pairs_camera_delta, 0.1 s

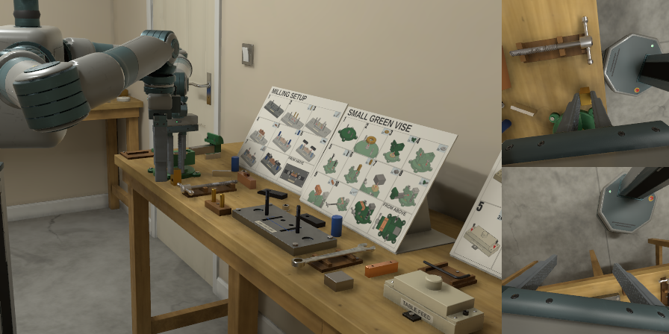R -199 1 1328, -3 97 26, -17 -26 95, 128. L -228 7 1845, -2 97 25, -87 11 -49, 23. Base. Camera 535, 2 -97 -26

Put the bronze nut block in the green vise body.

R: position x=+0 y=+0 z=+0 | L: position x=+0 y=-4 z=+0 rotation rx=+0.1 ry=+0.0 rz=+0.0 grip=-23 | base forward=+0 left=+0 turn_left=+0.0
